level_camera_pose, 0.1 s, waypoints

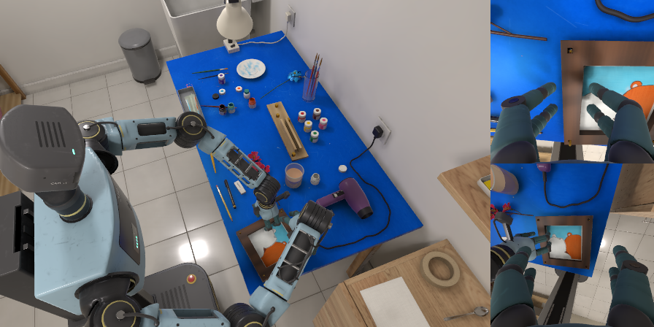R 115 988 397, -10 98 19, 45 21 -87, 112, tips 19 -66 131, 19 66 131, -19 67 131, -19 -66 131. L 25 1150 527, 0 100 -1, 47 0 -88, 46, tips 18 31 130, 19 -31 131, -19 -31 131, -19 31 131. Base. Camera 1185, -4 83 56, 100 5 0
R529747349490598519545521413112t500500500i500500500m500500500r500500500 L506787382500600499547500412046t500500500i500500500m500500500r500500500 B500500500

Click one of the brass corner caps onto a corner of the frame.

R529747350490598519545521413112 L506781382500600500547500412047i500499500m500499500r500501500 B500499500
